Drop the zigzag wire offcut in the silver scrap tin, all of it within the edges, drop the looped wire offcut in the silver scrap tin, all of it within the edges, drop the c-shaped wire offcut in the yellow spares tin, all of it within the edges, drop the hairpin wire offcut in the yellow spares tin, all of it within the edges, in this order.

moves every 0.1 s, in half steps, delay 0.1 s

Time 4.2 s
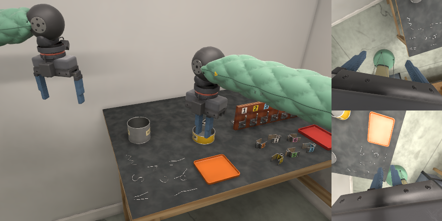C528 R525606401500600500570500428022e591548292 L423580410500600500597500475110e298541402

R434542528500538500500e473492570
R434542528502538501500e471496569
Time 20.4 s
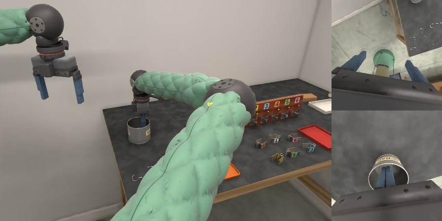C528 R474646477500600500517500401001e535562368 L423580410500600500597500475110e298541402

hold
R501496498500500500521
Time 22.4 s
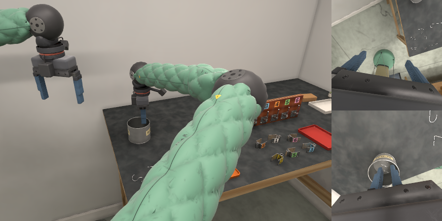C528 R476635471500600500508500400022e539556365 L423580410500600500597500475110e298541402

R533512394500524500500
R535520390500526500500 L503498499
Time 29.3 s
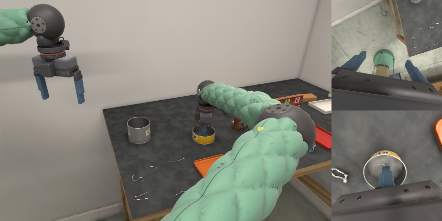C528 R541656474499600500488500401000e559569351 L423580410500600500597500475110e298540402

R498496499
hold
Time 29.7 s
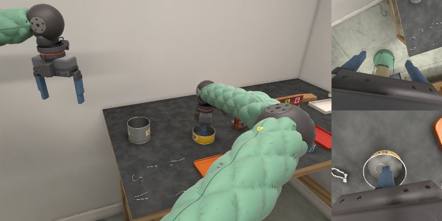C528 R541656474500600500488500401000e559569351 L423580410500600500597500475110e298541402

hold
hold
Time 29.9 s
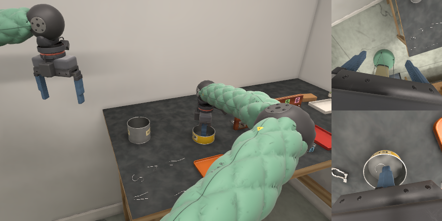C528 R541656474500600500488500401000e559569351 L423580410500600500597500475110e298541402

R499496497
hold
R499496497500500500522
hold
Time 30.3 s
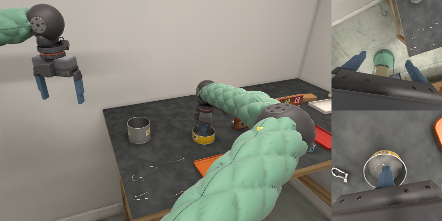C528 R541655474500600500488500401000e559569351 L423580410500600500597500475110e298541402

hold
hold
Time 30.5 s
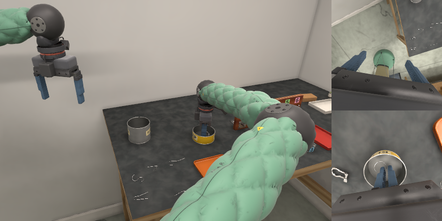C528 R541655474500600500488500401020e559569351 L423580410500600500597500475110e298541402

hold
hold
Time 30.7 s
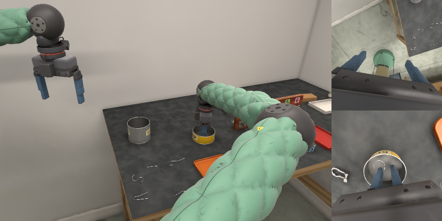C528 R541655474500600500488500401022e559569351 L423580410500600500597500475110e298541402

R493462491500498500500
R484428479500496500500
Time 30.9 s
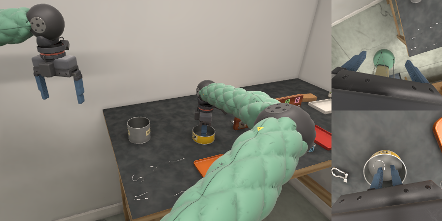C528 R541655474500600500488500401022e559569351 L423580410500600500597500475110e298541402

R468422456500492500500
R451442429500490500500e522466471
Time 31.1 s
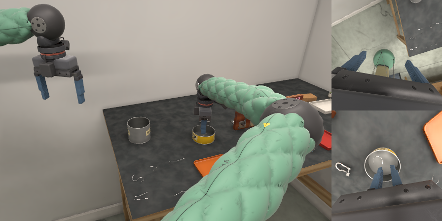C528 R539647472500600500490500401022e561565349 L423580411500600500597500475110e298541402

R440468413500490500500e527470462
R435490410500490500500
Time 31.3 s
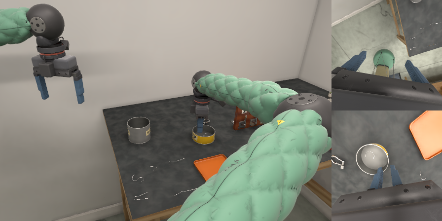C528 R532641461500600501495501400022e567558341 L423580410500600500597500475110e298541402

R431504408498490499500
R433506409497490501500
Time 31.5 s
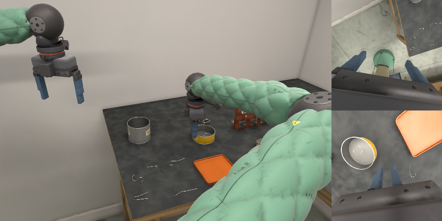C528 R526641454500600501498501400022e569557338 L423580410500600500597500475110e298541402

R434506407499490502500
R433506405499490502500e515496479
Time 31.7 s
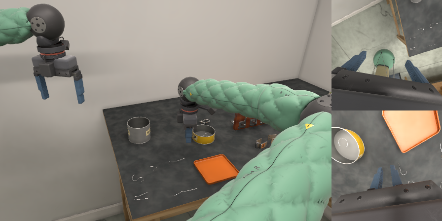C528 R519642445500600500501500400022e572556334 L423580410500600500597500475110e298541402

R432504406499490502500
R430504407499488502500
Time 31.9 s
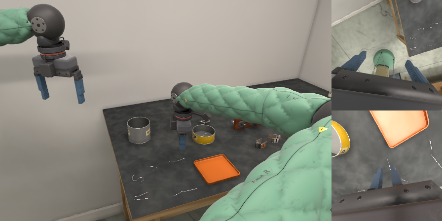C528 R513643435500600501505501400022e575555329 L423580410500600500597500475110e298541402

R431506405497488501500
R432506406498490499500e503500495
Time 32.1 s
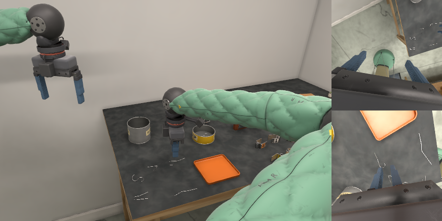C528 R506644425500600501509501400022e577554326 L423580410500600500597500475110e298541402

R431506408500490500500e503496495
R432506406499490502500e502500497
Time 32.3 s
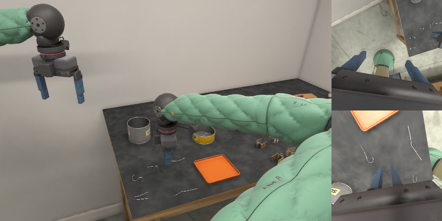C528 R499644415501600501513501401022e578554324 L423580410500600500597500475110e298541402

R432512406497490501500e502506501
R439518415497490501500e498508508
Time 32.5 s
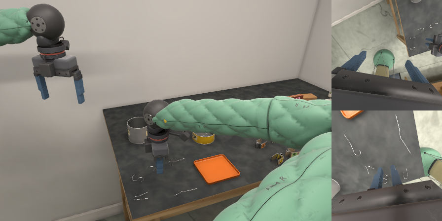C528 R492645405500600501517501401022e579553322 L423580410500600500597500475110e298541402

R451530434499492502500
R467536457500494500500
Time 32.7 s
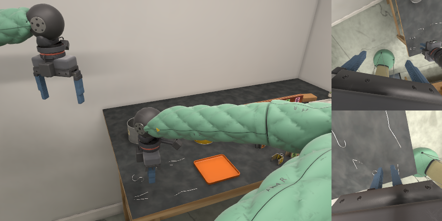C528 R485648397500600500520500402022e579553322 L423580410500600500597500475110e298541402

R484524479
hold
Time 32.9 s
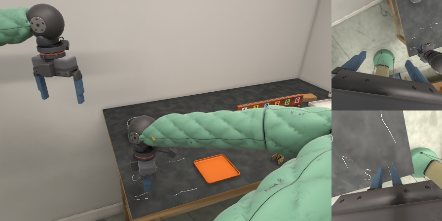C528 R483652393500600500522500402022e579555323 L423580410500600500597500475110e298541402

hold
hold
R498516496500500500494
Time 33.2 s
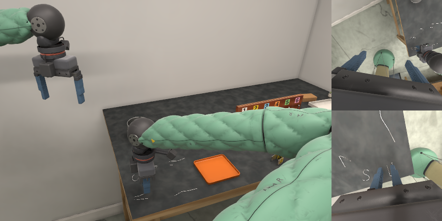C528 R483652393500600500522500402022e579555323 L423580410500600500597500475110e298541402

R498534496
R499532497
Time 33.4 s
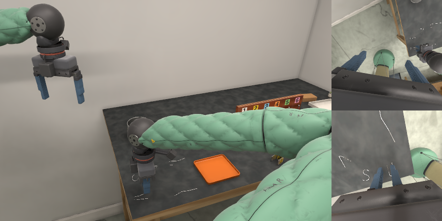C528 R483654393500600500522500402022e579556323 L423580410500600500597500475110e298541402

R500516500500500500494
hold
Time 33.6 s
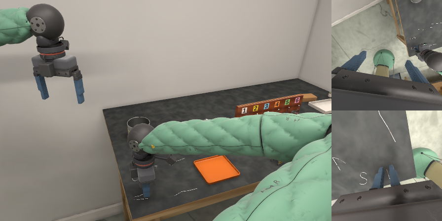C528 R483658393500600500522500402016e579558324 L423580410500600500597500475110e298541402

R499498497500500500497
hold
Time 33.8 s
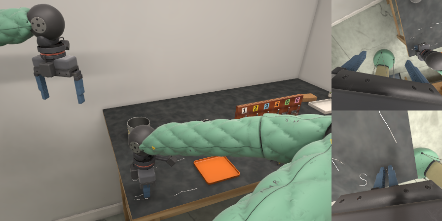C528 R483659393500600500522500402010e579559325 L423580410500600500597500475110e298541402

R498498499500500500497
R498498499
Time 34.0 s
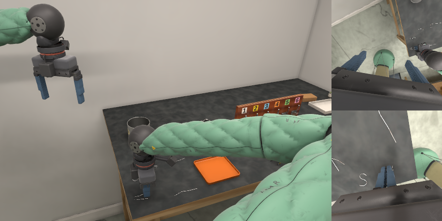C528 R483658393500600500522500402004e579559324 L423580410500600500597500475110e298541402

R498494499
R501480503e494492506
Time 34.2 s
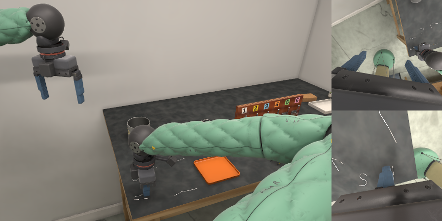C528 R483659393500600500522500402000e579559324 L423580410500600500597500475110e298541402

R507464509e495482501
R516444521
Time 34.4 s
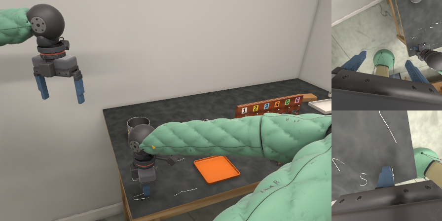C528 R483657393500600500522500402000e579558324 L423580410500600500597500475110e298541402

R524434530
R532440544
